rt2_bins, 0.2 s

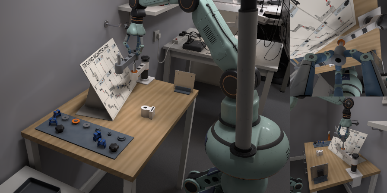R 527 -179 1021, -1 12 -99, -81 -58 -6, 31, tips 0 -22 146, 20 12 145, -23 12 147. Base. Camera -130 1076 1529, 37 -80 -48, -90 -44 5

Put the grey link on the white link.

0 128 128 123 139 130 123 226 128 128 128 128 129 129 129 128 128 128 128 128
